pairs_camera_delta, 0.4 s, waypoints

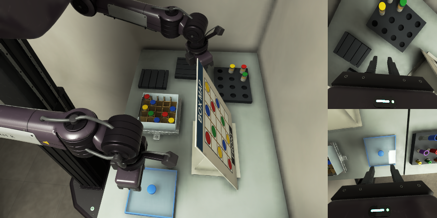R -65 174 579, 5 59 81, -11 81 -58, 46. L 142 -139 856, 23 52 83, 41 72 -56, 29. Base. Camera 708, -5 -59 -80

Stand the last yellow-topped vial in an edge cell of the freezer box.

R: position x=+0 y=+0 z=+0 | L: position x=+126 y=-57 z=+39 rotation rx=-0.8 ry=-14.7 rz=-20.2 grip=+3 | base forward=+0 left=+0 turn_left=+0.0
